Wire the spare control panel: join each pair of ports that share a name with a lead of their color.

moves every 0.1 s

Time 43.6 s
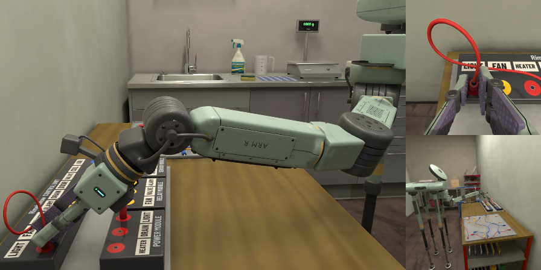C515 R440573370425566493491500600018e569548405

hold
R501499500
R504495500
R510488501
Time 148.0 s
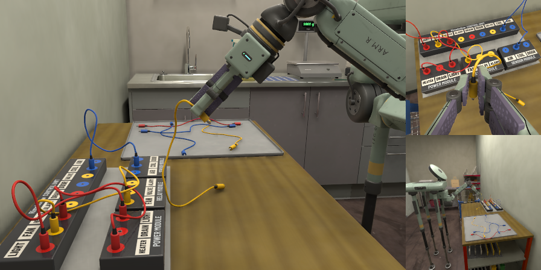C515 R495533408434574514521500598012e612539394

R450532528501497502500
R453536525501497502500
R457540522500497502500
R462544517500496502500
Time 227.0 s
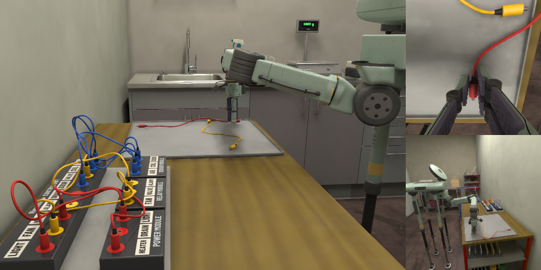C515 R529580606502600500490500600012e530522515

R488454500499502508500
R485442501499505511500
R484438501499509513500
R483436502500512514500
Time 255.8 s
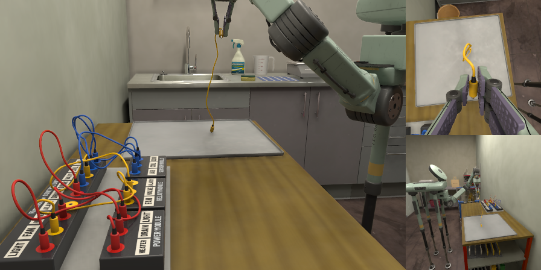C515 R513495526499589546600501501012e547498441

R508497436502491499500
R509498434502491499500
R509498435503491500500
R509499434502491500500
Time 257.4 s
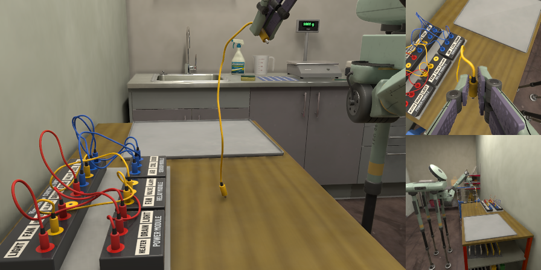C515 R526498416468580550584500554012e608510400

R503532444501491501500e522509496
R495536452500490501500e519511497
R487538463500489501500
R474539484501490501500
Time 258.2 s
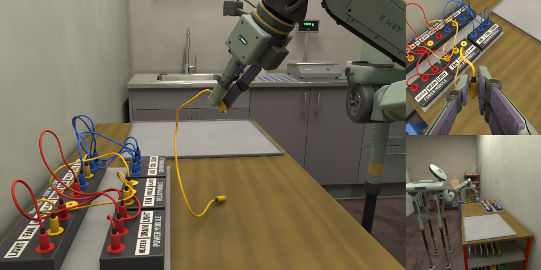C515 R504528406453578542566500575012e611523396

R450528534501492502500
R450528534501492502500
R451529534501491501500
R453534532501491501500
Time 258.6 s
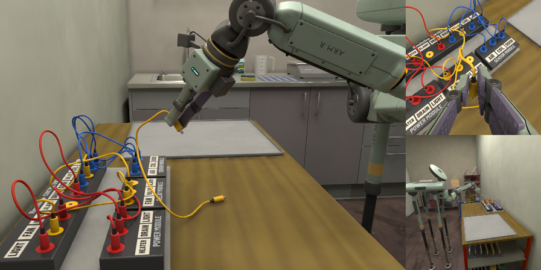C515 R483540419447577537557499582012e601526396

R456539529501491502500
R464542522500491502500
R470544518500492502500
R474543515501493502500
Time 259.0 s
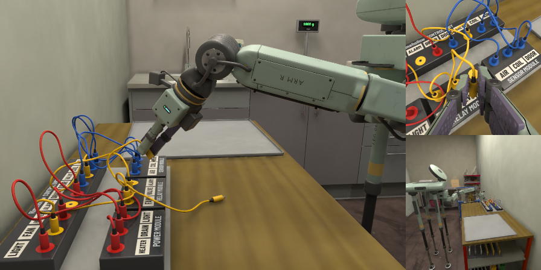C515 R469559428442576530546500589012e592531397

R475540513501494502500
R474527514500496501500
R472514515
R475505513500499500500
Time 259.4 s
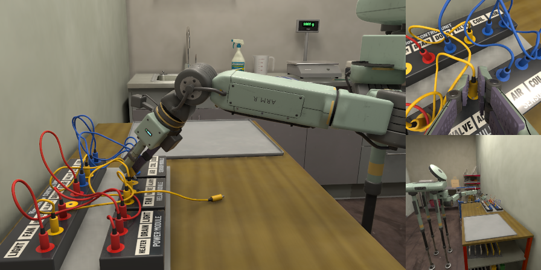C515 R458569433440575528542500591012e584535399

R481502509
R489500505
hold
hold
hold
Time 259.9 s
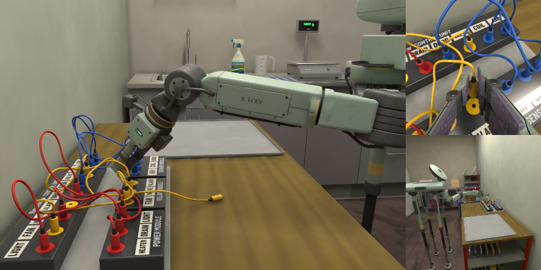C515 R454569435440575528542500591012e579535401

R504502499
R508505498
R507507498
R504506499
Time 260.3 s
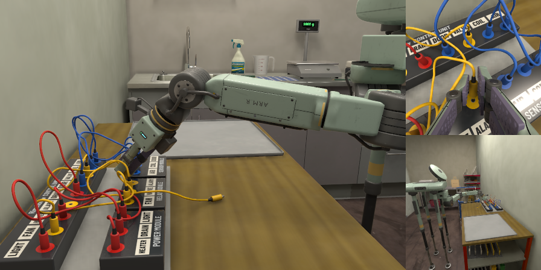C515 R456571434439574528542500591012e581536400

R502505499
hold
R502501499
R503500498
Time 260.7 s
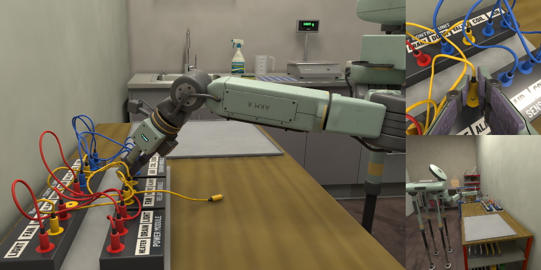C515 R457571434439574528542500591012e582537400

R505499497
R507498496
R509498496e508494498
R509499496
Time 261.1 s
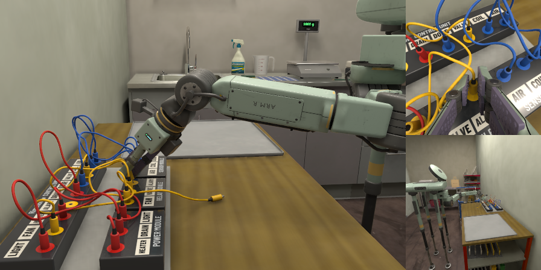C515 R459571433439574528542500591013e584536399

R506500497
hold
R500501499
hold
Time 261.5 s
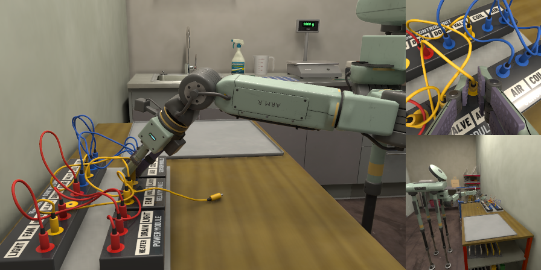C515 R460570432439574528542500591013e586535398

hold
hold
hold
hold
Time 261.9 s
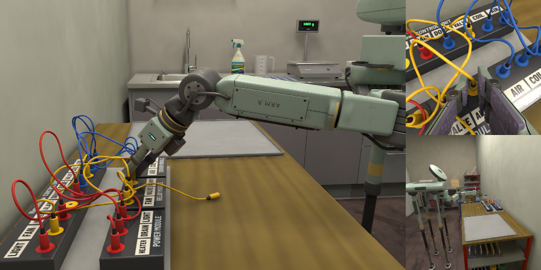C515 R460570432439574528542500591013e586535398

hold
R500501499500500500490
hold
hold
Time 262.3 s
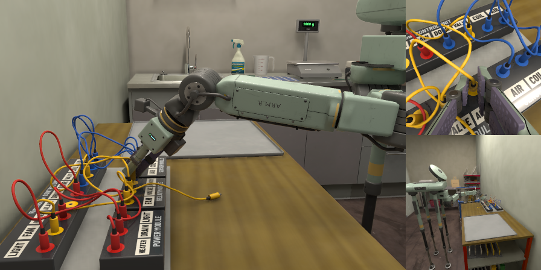C515 R460570432439574528542499591012e586536398

hold
hold
hold
hold
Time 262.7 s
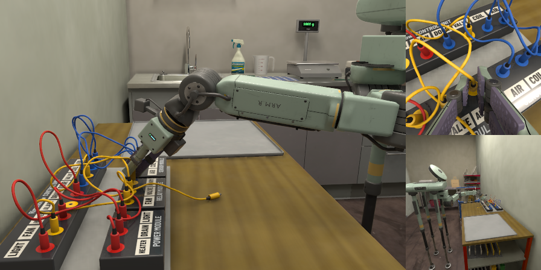C515 R460570432439574528542499591012e586536398

R498501500499500499500
R497504500
R498509500
R499516500
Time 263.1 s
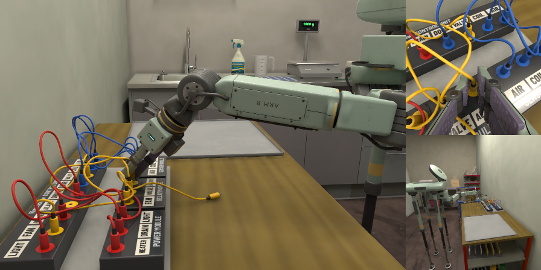C515 R460571433439574528542500591012e585535399

R499524499
R499527499
R499524499
hold
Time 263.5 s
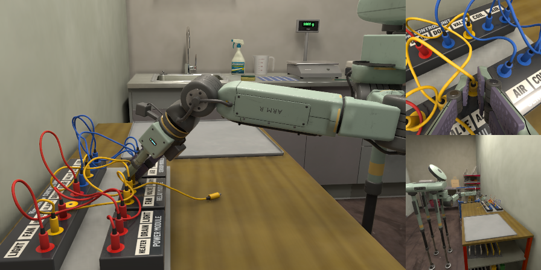C515 R460572433437573529542500591012e586538398

hold
R498513499
R498504499499500496511
R499501499
hold
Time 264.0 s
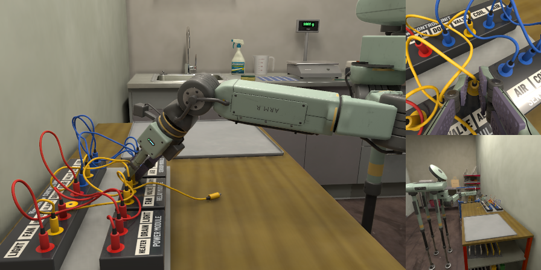C515 R460573432440575528542499591019e585537398

hold
R500499501
R503494499
R507487497
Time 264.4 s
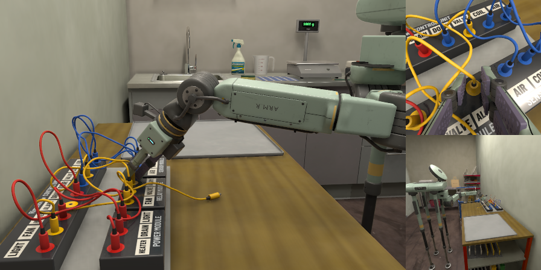C515 R460572432440575528542500591023e586536399

R514476493
R521467491
R526462490499497499500
R529464491498494496500
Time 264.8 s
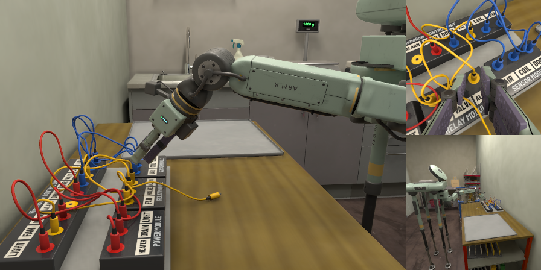C515 R468559429440575526540500592023e593529397

R531474494497487490500
R533485498496479485500
R534498503497472480500e501458513
R533508505498467476500e484484508
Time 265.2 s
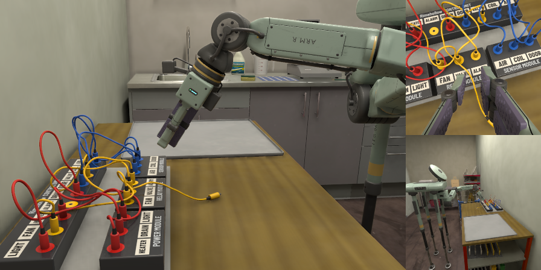C515 R482552427451587507513500599023e599512401

R530516508501465475500e472501505
R529522509504465475500e472498507
R528528510507466476500
R527534510509468478500
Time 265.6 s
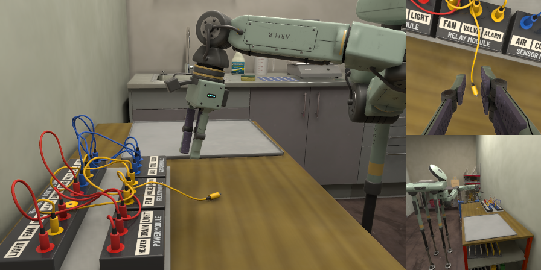C515 R495560431485599495463499593023e589511404

R521539507508476483500
R515541505506483488500
R508532504504491494500
R502520502502496498500
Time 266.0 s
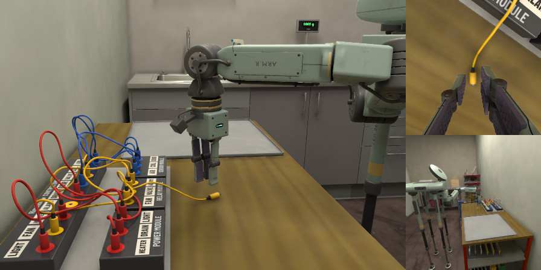C515 R502576433503600502440500580023e585515403

R501510500
R500503500
hold
hold
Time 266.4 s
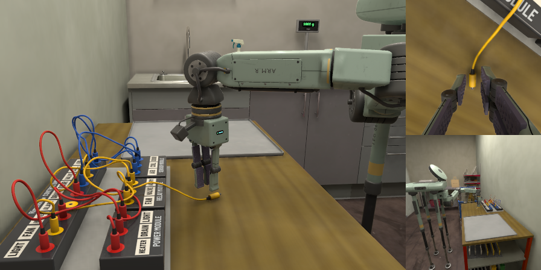C515 R502578433504600503439500579023e585516403

hold
R500505500
R501510500500501500500
R501513500
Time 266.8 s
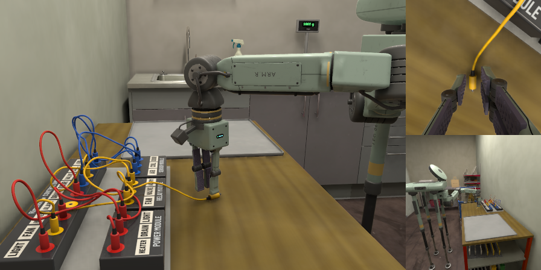C515 R502581433504600503440500580023e585517402

R501514500
R500512500
R500510500
hold
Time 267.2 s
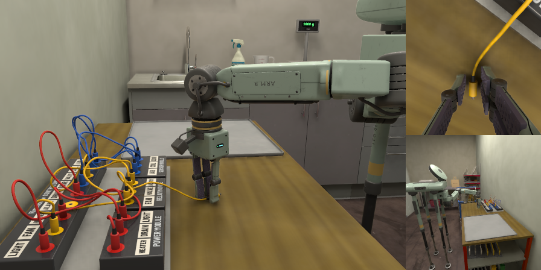C515 R502586433504600503440500580023e585520402

R500502500
R500500500500500500489
hold
hold
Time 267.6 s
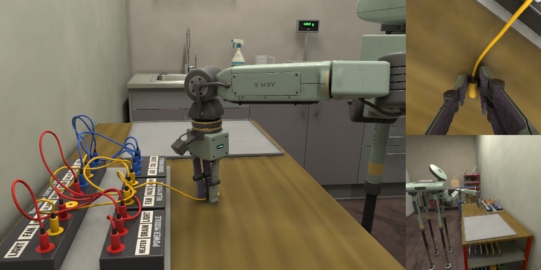C515 R502586433504600503440500580015e585520402

hold
hold
hold
R498493499499501501500
R496484498499502502500
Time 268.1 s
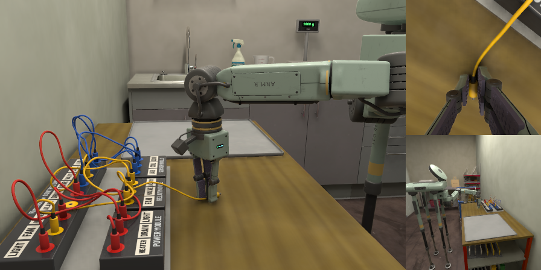C515 R502585433503600502440500580013e585519402

R493469497498504503500
R490456495497505504500
R482446492495507507500
R475446490494509509500e494490506
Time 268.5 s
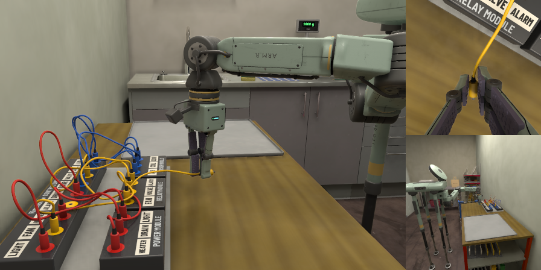C515 R497568431496600498446500584013e585512404

R467449485492511512500e490500504
R459455481492512515500
R452465478491513518500
R447471476491513521500
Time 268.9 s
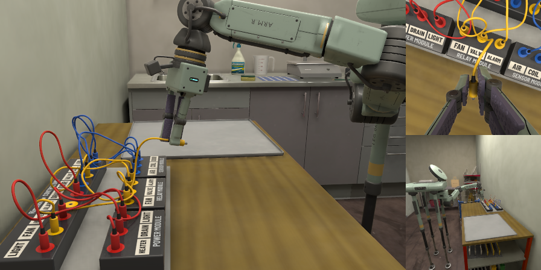C515 R484550425479597491459500591013e581511407

R444477474492513522500
R444482473493513522500
R443487473494513523500
R447495475495512522500
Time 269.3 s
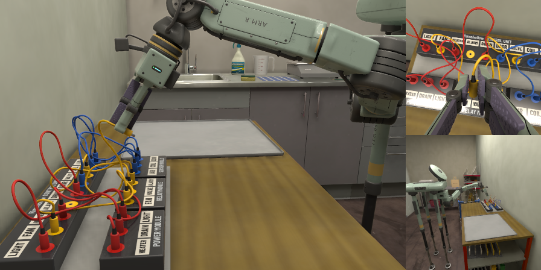C515 R457540413445583489479499598013e576516406

R456511480496510518500
R467527486497507514500
R479542492499504509500
R487550496
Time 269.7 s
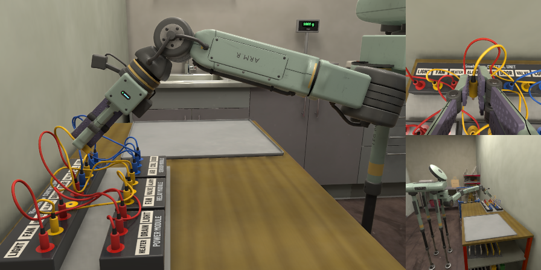C515 R443549407429570493490500600013e574528404

R490551498
R487545499
R480530498
R473516497
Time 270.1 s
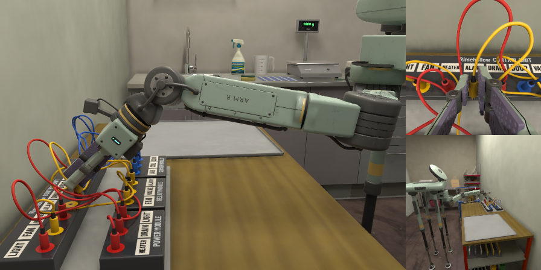C515 R437567406428569493490500600013e570538405

R474506498
R480502499
R490500499
R497499499
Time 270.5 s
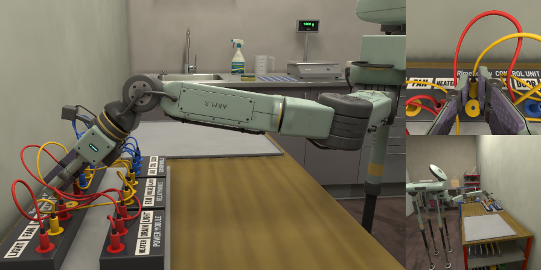C515 R428569406429570493491500600013e562539410

hold
hold
R505503501
R509505502
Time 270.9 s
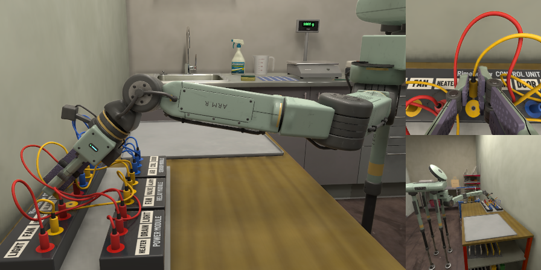C515 R429569406428569493490500600013e563539409

R509507501
R505506500
R502506500
R501503500
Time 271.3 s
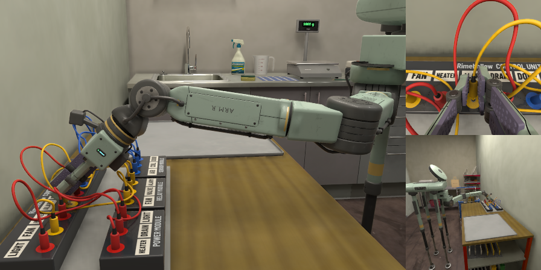C515 R432571406428569493490500600013e565540407

R502502500
R504500500
R506499501
R509497501
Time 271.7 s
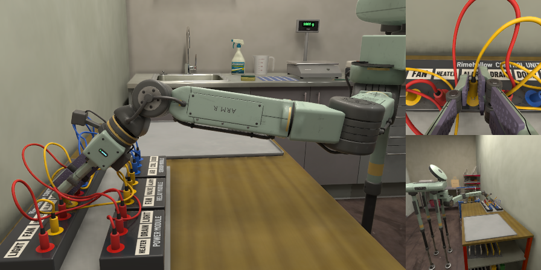C515 R433571406428569493490500600013e567540407

R510498501
R509499500
R506500500
hold
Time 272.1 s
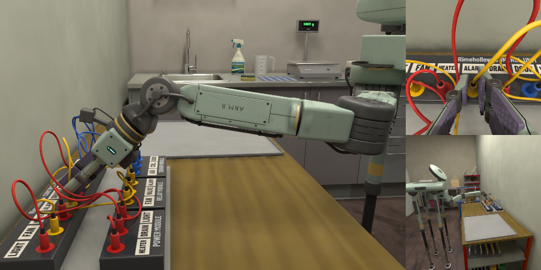C515 R436570406428569493490500600013e570539405

hold
hold
R500501500499500500494
hold
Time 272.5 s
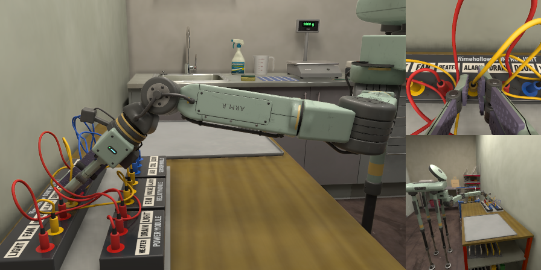C515 R436570407428569493490500600013e570539405

hold
hold
hold
hold
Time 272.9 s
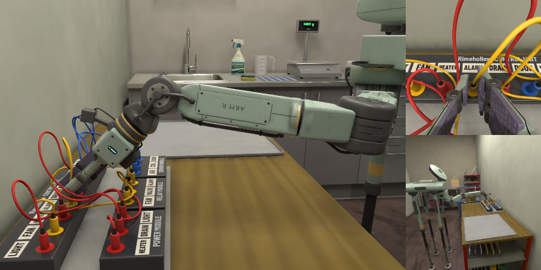C515 R436570406428569493490500600012e570539405

R499501499
R498501498
R498505498
R498511499500500500500
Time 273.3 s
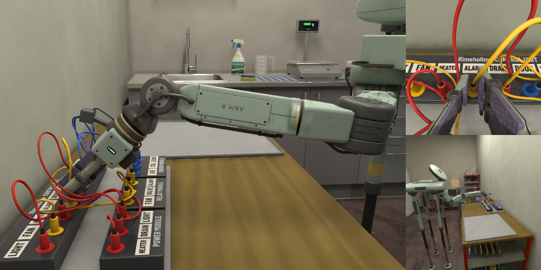C515 R436570406428569493491500600012e570539405

R499520499
R498530499
R498532498
R499529498
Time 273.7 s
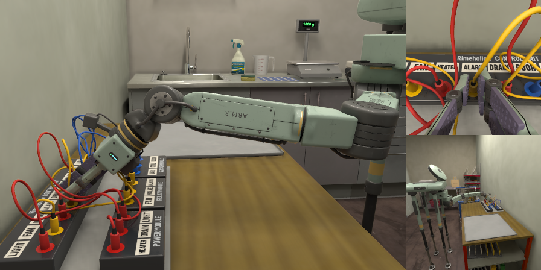C515 R436573406425566493491500600012e571542404

hold
hold
R499515498
R499504498500500495511
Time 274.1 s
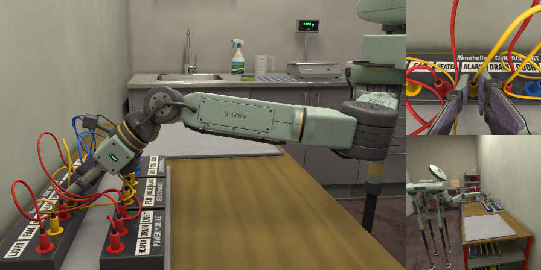C515 R436573406426567494491499600012e571542404

R499501499
hold
hold
R500500501
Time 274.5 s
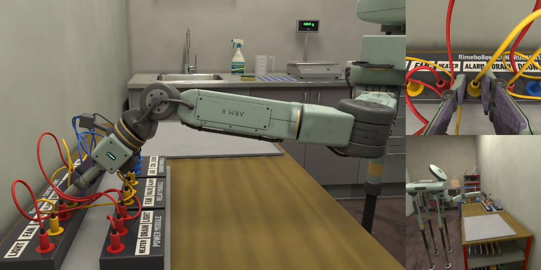C515 R436573406428569493491500600023e570541405

R504495501
R511486502
R522471503
R532459503
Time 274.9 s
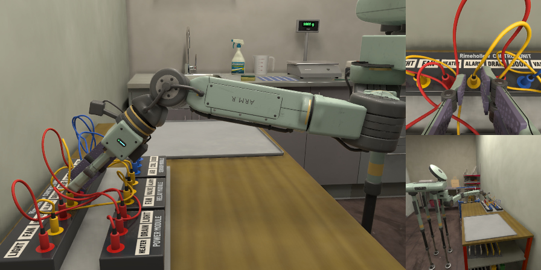C515 R442564407428569493491500600023e574537403

R540452504500500497500
R545453505501500494500
R548456505501500490500
R546464505501500488500
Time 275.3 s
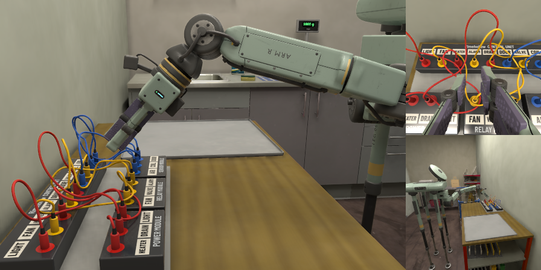C515 R461545408435576493490501600023e586525400

R535476504502500489500
R522486503502500492500
R511494502501501495500
hold
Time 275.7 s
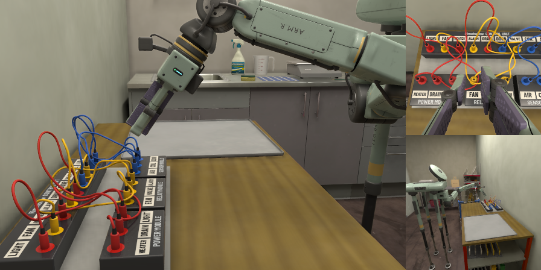C515 R470540409442582495491500600023e590518401

hold
hold
hold
hold
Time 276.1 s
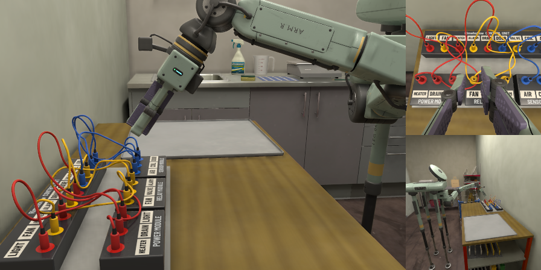C515 R470540409443582495491500600023e590518401

hold
hold
hold
hold
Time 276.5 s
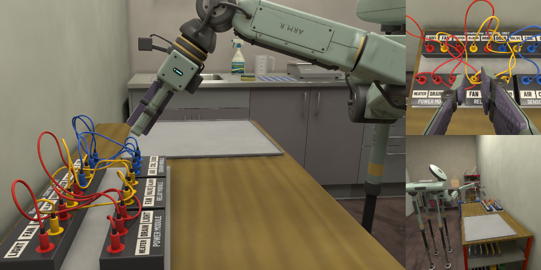C515 R470540409443582495491500600023e590518401

done
